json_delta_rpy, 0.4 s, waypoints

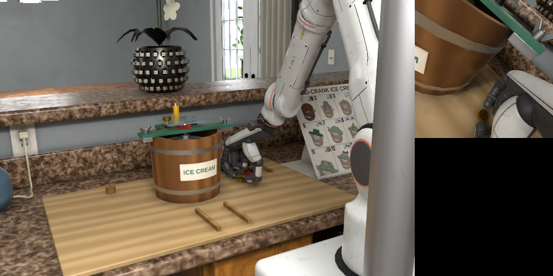R 655 -72 12, 0 0 -100, 95 30 0, 19, tips 24 38 154, 24 94 156, 9 62 105, -14 57 94, -30 55 84. Base. Camera -346 516 430, 88 -42 -24, -44 -90 -3

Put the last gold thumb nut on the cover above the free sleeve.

{"arm": {"position": {"x": -0.3, "y": 0.1, "z": -5.5}, "rotation": {"roll": 0.0, "pitch": -0.2, "yaw": 0.0}, "grip": 0.13, "thumb": {"thumb_x": 0.0, "thumb_y": 0.6, "thumb_z": 0.0}, "index": {"index_x": 0.0, "index_y": -0.2, "index_z": -0.1}, "middle": {"middle_x": -0.1, "middle_y": -0.1, "middle_z": -0.7}, "ring": {"ring_x": -0.1, "ring_y": 0.1, "ring_z": -0.3}, "little": {"little_x": -0.4, "little_y": 1.1, "little_z": -1.1}}, "base": {"forward": -0.5, "left": -0.1, "turn_left": 0.0}}
